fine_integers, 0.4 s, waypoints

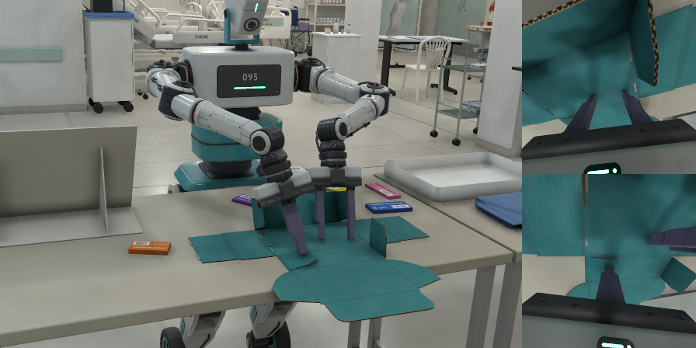R 704 -75 27, 34 23 -91, 5 96 26, 0. L 637 50 18, 39 -9 -92, 22 98 0, 62. Base. Camera 1892 -666 607, -89 36 -29, 37 93 3
70379,-7506,2654,1333,27821,3526,0,63725,5025,1836,3020,27172,-643,6151,0,0,0

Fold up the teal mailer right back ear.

70204,-10663,7654,1344,27864,3515,0,63417,5333,-164,3087,27447,-589,6154,-59,-1,-1
